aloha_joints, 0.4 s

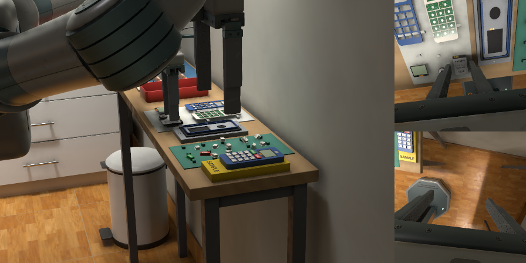R joints 131 67 -100 123 -61 104 -122, 418 -362 254, 0 0 -100, 0 -100 0, 128. L joints 97 49 -98 125 -88 85 -105, 491 223 35, 0 -1 -100, -2 -100 1, 44. Torso joints 599. Camera 93 -1325 555, 27 90 -34, 95 -30 -3
[1.691, 0.857, -1.714, 2.186, -1.539, 1.475, -1.838, 0.35, 2.291, 1.174, -1.752, 2.155, -1.067, 1.818, -2.122, 1.00, 0.599]

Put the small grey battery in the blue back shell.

[1.682, 0.858, -1.717, 2.187, -1.549, 1.471, -1.837, 0.35, 2.291, 1.174, -1.751, 2.156, -1.067, 1.818, -2.120, 1.00, 0.599]
